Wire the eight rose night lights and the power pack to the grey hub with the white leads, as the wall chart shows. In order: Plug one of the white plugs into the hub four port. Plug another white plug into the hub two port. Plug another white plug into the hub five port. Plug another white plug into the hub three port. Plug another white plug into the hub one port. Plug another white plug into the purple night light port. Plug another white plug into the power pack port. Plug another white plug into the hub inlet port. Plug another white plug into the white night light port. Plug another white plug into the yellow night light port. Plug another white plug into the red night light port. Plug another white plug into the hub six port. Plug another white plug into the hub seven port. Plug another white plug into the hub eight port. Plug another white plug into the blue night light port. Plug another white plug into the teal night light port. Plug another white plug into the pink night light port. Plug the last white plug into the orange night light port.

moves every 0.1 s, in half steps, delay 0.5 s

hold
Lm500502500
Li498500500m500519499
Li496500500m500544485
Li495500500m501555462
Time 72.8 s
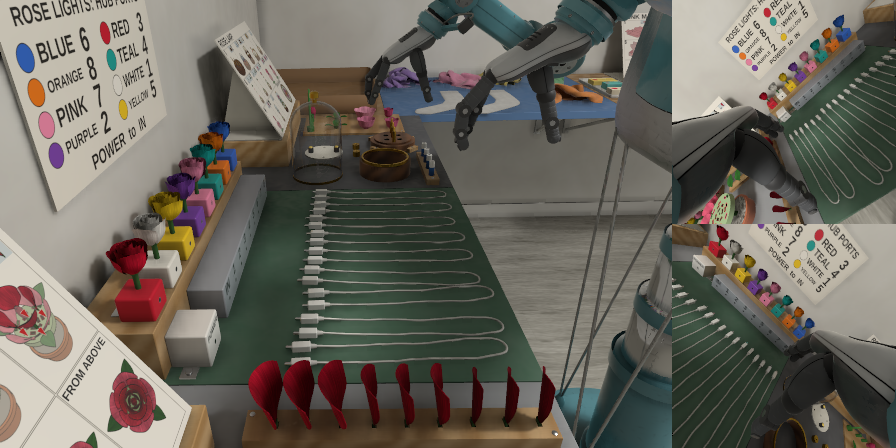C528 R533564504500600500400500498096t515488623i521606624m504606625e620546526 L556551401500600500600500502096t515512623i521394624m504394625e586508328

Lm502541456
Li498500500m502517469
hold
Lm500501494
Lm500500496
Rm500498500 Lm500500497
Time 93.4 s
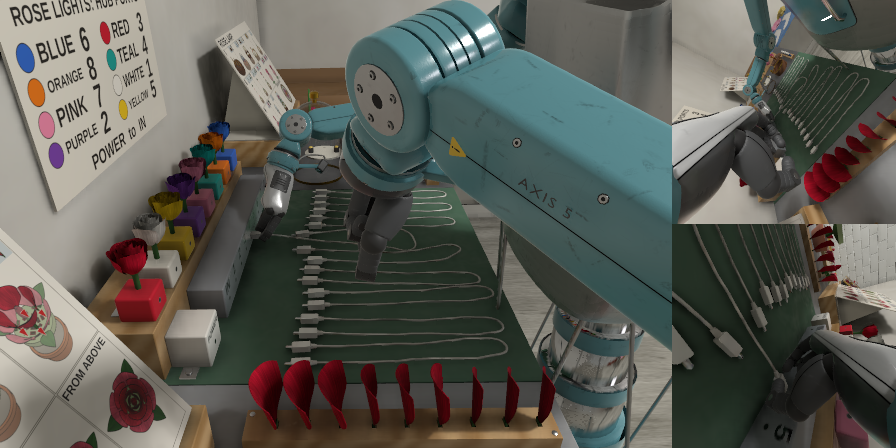C528 R465620464453588505504507400008t520531607i518564608m506545563e554565502 L507563347475597500500500400008t517470606i518437608m506456574e563535273

R535500450496504500500i500499500m500500502
R526500466
R514500482
R504500494m500500501
hold
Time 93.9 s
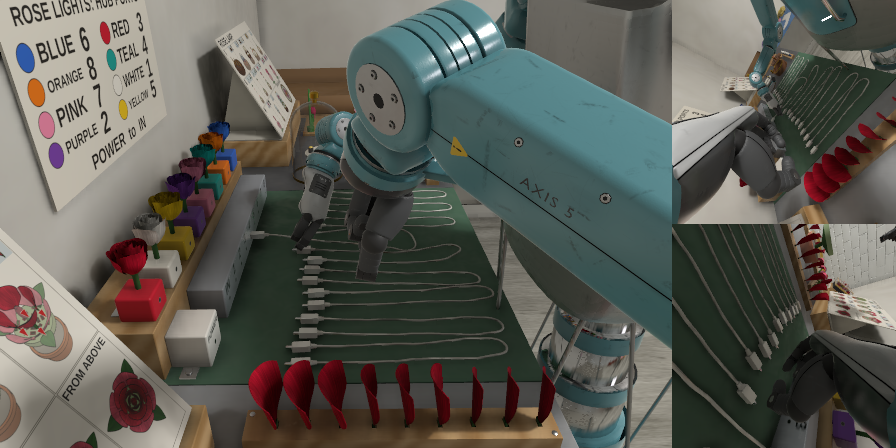C528 R484617445454589503496501400008t518531606i518564608m506543573e566570503 L507563347475597500500500400008t517470606i518437608m506456574e563535273

hold
hold
R514512500
R528524498
R532534498e532510498
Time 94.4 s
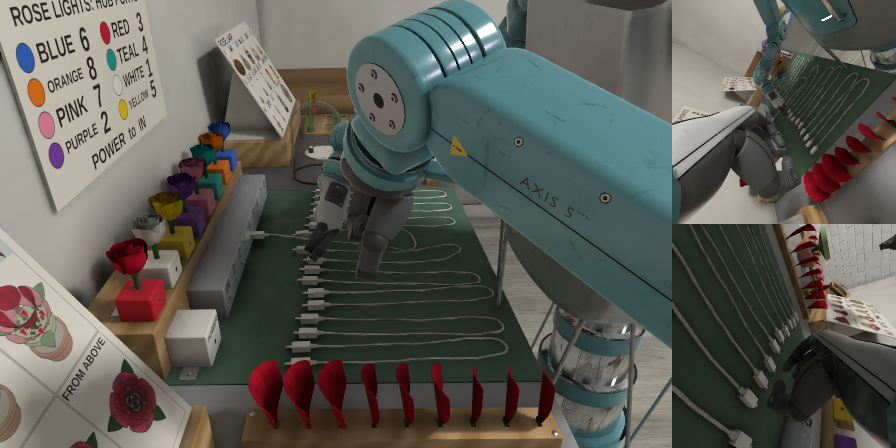C528 R488617439454589503495500400008t518531607i518563608m506543574e567572501 L507563347475597500500500400008t517470606i518437608m506456574e563535273

R528538498
R516538498
R506532500
R488518500
R474506500
R466500500
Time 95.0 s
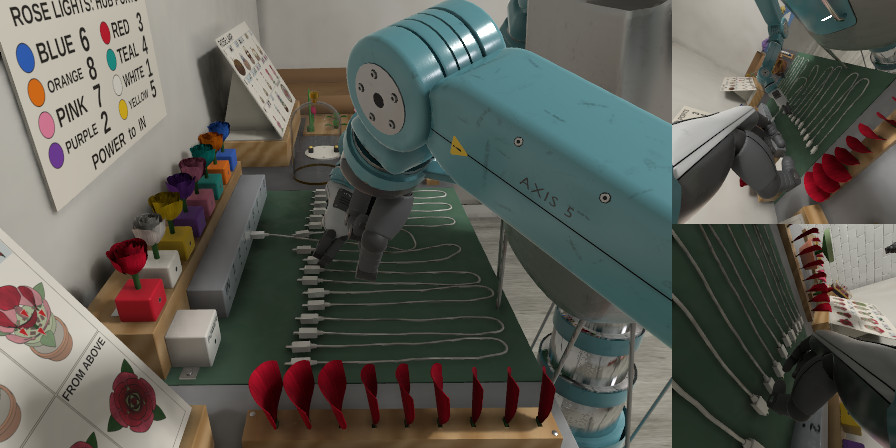C528 R493622438454589502495500400008t518531607i518563608m506543574e573574501 L507563347475597500500500400008t517470606i518437608m506456574e563534273

R468500502
R480500502
hold
hold
Rt499499500
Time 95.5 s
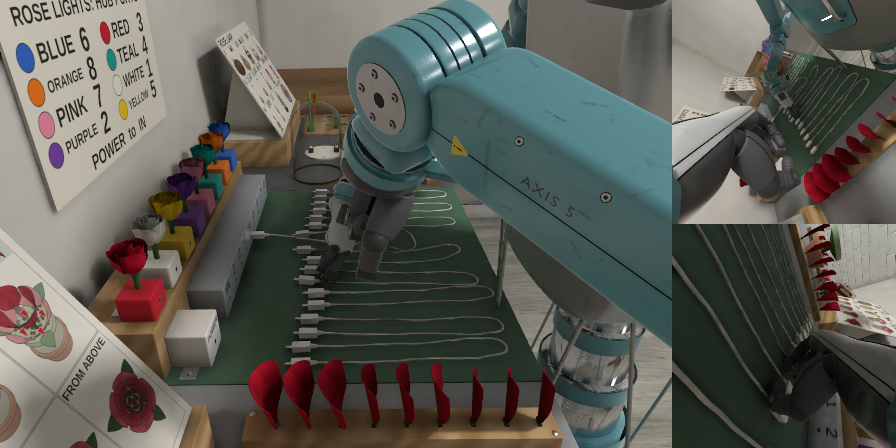C528 R491628438454589502495500400008t518531606i518563608m506543574e570574499 L507563347475597500500500400008t517470606i518437608m506456574e563535273

Rt499502500i500497500
Rt500505500i501494500
hold
Ri500494500
Rt500501498i500496497
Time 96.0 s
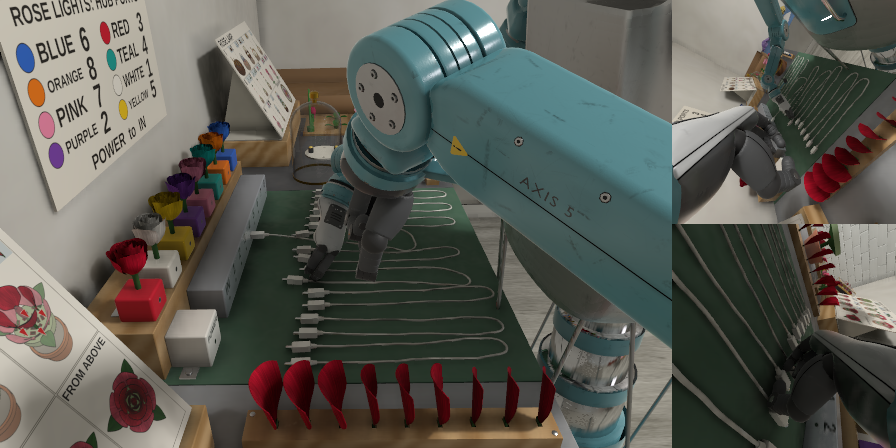C528 R488628438454589503495500400008t518531606i518563608m506543574e568574498 L507563347475597500500500400008t517470606i518437608m506456574e563535273

Rt501510494i502488493m500500497
Rt502518489i504482488
Rt503521488i505481487m500500497
R498496500i505480486m500500497
R496470502500498500500t503521487m500500497
